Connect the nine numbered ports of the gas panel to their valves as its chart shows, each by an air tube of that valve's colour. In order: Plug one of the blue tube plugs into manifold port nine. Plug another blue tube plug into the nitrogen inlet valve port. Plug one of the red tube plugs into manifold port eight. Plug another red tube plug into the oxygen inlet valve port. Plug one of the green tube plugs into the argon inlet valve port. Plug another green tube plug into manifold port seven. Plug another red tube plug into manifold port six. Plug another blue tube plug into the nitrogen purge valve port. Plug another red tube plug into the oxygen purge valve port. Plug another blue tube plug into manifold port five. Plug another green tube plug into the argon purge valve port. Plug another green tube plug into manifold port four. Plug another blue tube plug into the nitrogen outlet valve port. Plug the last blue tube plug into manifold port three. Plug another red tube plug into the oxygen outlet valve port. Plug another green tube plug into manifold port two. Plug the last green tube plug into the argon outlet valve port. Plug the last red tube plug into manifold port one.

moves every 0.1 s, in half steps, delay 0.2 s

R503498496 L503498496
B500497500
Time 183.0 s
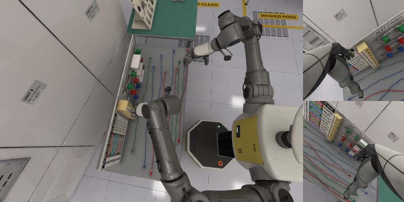C572 R546677363500600500401500510104t509490633i525612635m507613635r489613631e629669409 L474673291500600500599500490104t509510633i525388635m507387635r489387631e516632202

B500490499
R503498501 B500479497
B499468495
B499459494
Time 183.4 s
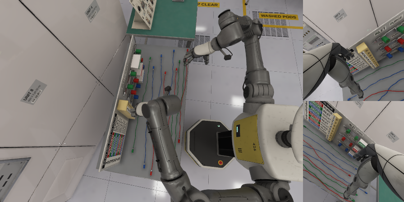C572 R547676365500600500401500510104t509490633i525612635m507613635r489613631e629669410 L474673292500600500599500490104t509510633i525388635m507387635r489387631e516632204

B499452493
B499447492
B498443492
B498441492
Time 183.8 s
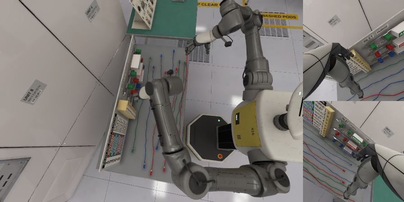C572 R551677382500600500401500512104t509490633i525612635m507613635r489613631e634669427 L477673311500600500599500488104t509510633i525388635m507387635r489387631e517632222

B499441492
B499444492
B499449492
B499454493
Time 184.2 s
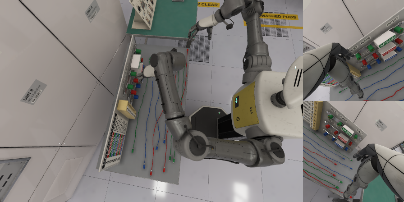C572 R558677412500600500401500515104t509490633i525612635m507613635r489613631e641669451 L482672343500600500599500485104t509510633i525388635m507387635r489387631e520632249

B499462495
B499472496
B500482497
hold
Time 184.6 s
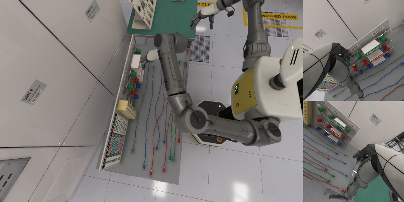C572 R563677432500600500401500516104t509490633i525612635m507613635r489613631e648668470 L486673364500600499599500484104t509510633i525388635m507387635r489387631e522632271

hold
hold
hold
hold
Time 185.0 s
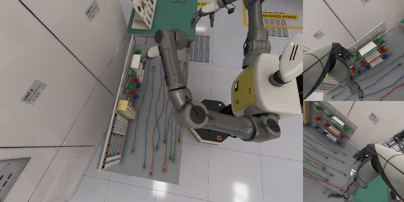C572 R564677434500600500401500517104t509490633i525612635m507613635r489613631e649668475 L486673367500600500599500483104t509510633i525388635m507387635r489387631e523632275

hold
hold
hold
hold
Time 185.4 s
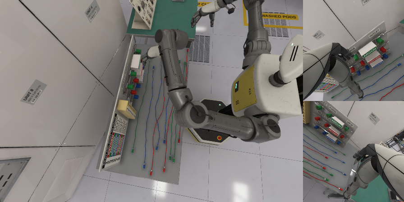C572 R564677435500600500401500517104t509490633i525612635m507613635r489613631e649669475 L487673368500600500599500483104t509510633i525388635m507387635r489387631e523632276

hold
hold
Lm500501500
Li497500500m499516499r500509501
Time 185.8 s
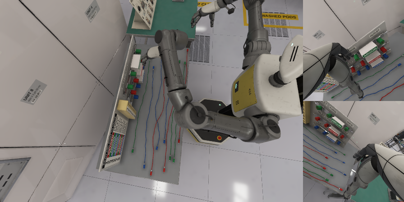C572 R564677434500600500401500517104t509490633i525612635m507613635r489613631e649669475 L487673367500600500599500483104t509510633i525388635m507387635r489387631e523632276

Li494500500m498543486r499540495
Li493500500m500557462r500565467
Li495500500m502543450r500553446
Lm502519463r502524454
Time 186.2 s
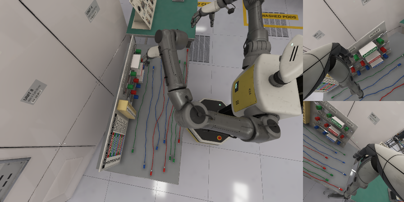C572 R564677434500600500401500517104t509490633i525612635m507613635r489613631e649669475 L487673367500600500599500483089t509510633i520388635m505422626r488418629e523632276

Li499500500r501504477
Lr501501493
Lr500499495
hold
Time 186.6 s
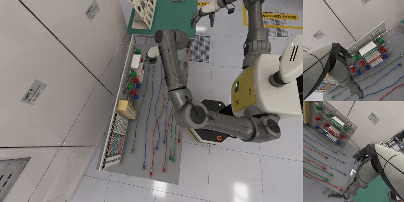C572 R564677434500600500401500517104t509490633i525612635m507613635r489613631e649669475 L487673367500600500599500483074t509510633i517388634m507453581r489457576e523632276

L503498496502500499500
L504500495505500497500
L509504495509498492500e496506489
L514506492515496485500e495506480
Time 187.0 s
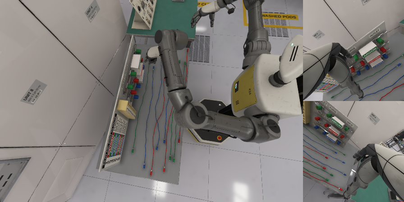C572 R564677434500600500401500517104t509490633i525612635m507613635r489613631e649669475 L487673367501600501599500483074t509510633i517388634m507453581r489456572e523632276

L520508491522494478500e494510469
L525508488530492472500e492516457
L531504485536488466500e491518448
L534498483539484460500e493520438
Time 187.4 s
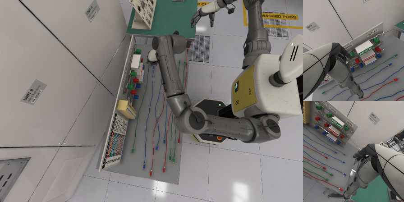C572 R564677434500600500401500517104t509490633i525612635m507613635r489613631e649669475 L490674367512598514598490486074t509510633i517388634m507453581r489456572e522633271

L538490481544480452500e495524430
L539478476549476445500e498528419
L536466471554468437500e503530411
L530452463557462429500e509530406
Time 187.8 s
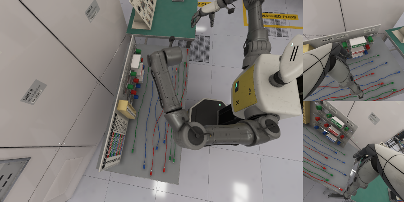C572 R564677434500600500401500517104t509490633i525612635m507613635r489613631e649669475 L498673365536582544593463491074t509510633i517388634m507453581r489456572e521637257

L520440454558456419500e515534400
L503428443559450412500e523534398
L482422432557446406500e532536393
L461422414559440401500e542534391
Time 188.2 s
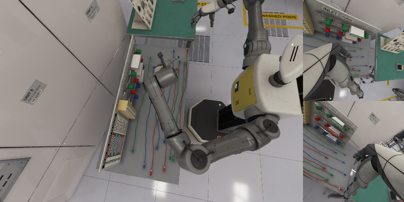C572 R564677434500600500401500517104t509490633i525612635m507613635r489613631e649669475 L504661359548532582565424492074t509510633i517388634m507453581r489456572e523642237

L440430396558436394500e551536391
L418444378557432388500e560532395
L403466359555430385500e569524402
L395496341554428383500e579522403
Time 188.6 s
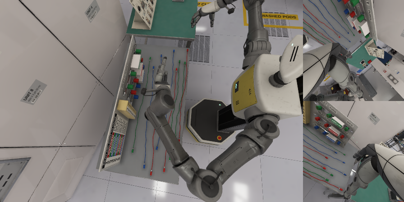C572 R564677434500600500401500517104t509490633i525612635m507613635r489613631e649669475 L493643341506472596505404472074t509510633i517388634m507453581r489456572e532648214

L397528324554424380500e585518411
L408562311554422380500e592510419
L428592302551422382500
L453614297550420385500
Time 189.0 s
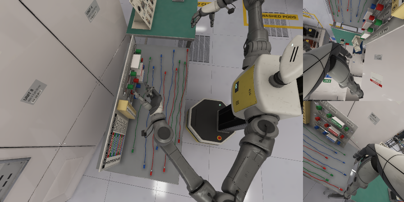C572 R564677434500600500401500517104t509490633i525612635m507613635r489613631e649669475 L468644306430469564461441429074t509510633i517388634m507453581r489456572e548651194

L480624296550418392500
L504626298546420401500
L524616305542422412500e588478469
L544604317540424420500e585480475
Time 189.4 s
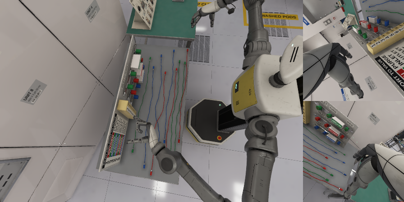C572 R564677434500600500401500517104t509490633i525612635m507613635r489613631e649669475 L458670262404527512487499401074t509510633i517388634m507453581r489456572e569651180

L564598336535428428500
L576584357533432436500
L586574379531436441500
L588562400528444448500
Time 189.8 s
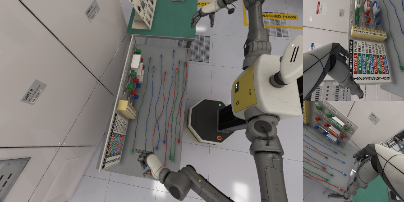C572 R564677434500600500401500517104t509490633i525612635m507613635r489613631e649669475 L469694225436575483544518412074t509510633i517388634m507453581r489456572e588645175

L586550420525450454500
L580538439521456460500e541476504
L572530453517464465500
L561522466514472472500
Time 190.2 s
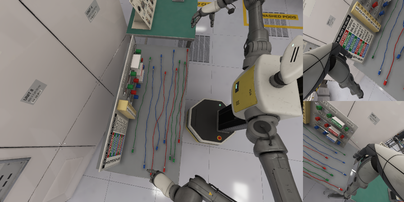C572 R564677434500600500401500517104t509490633i525612635m507613635r489613631e649669475 L488708205473595483579512440074t509510633i517388634m507453581r489456572e601641174

L546514476512478480500
L532508487507486487500
L517504493503494494500
L508500498501498497500
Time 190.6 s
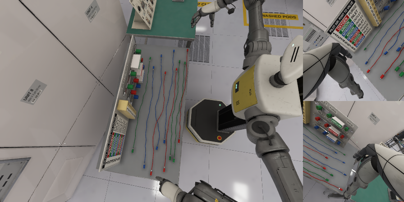C572 R564677434500600500401500517104t509490633i525612635m507613635r489613631e649669475 L500712198493599490590502457074t509510633i517388634m507453581r489456572e608637175

hold
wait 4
L503496501
hold
hold
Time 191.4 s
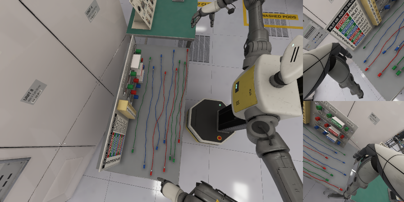C572 R564677434500600500401500517104t509490633i525612635m507613635r489613631e649669475 L502713198496599490591500459074t509510633i517388634m507453581r489456572e609636175

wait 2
R501500497498502501500
R501500493494502501500
R499502487489504501500
R498502480485508502500
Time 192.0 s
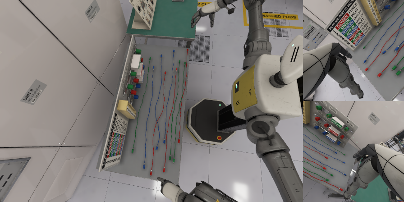C572 R564677434500600500401500517104t509490633i525612635m507613635r489613631e649669475 L502713198496599490591500459074t509510633i517388634m507453581r489456572e609636175

R497504474479512500500
R494504469475514500500
R493504463469516501500e501494497
R494504457463520500500
